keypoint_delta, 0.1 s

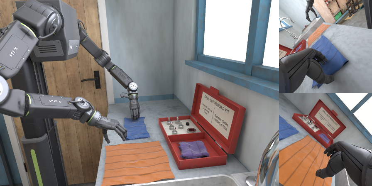R -118 397 686, 21 98 2, 97 -21 10, 53, tips 13 6 105, 18 72 106, 3 73 106, -11 73 103, -23 74 92. L -66 496 1116, 0 100 -6, -10 6 99, 44, tips 12 -11 105, 18 -68 105, 3 -67 106, -11 -68 102, -23 -69 92. Base. Camera 514, -1 28 96, 100 5 0

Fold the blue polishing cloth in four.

R500500500504499500496501500t500500500i500500500m500500500r500500500l500500499 L501505500499501504500501495t500500500i500500500m500500500r500500500l500500500 B500500500
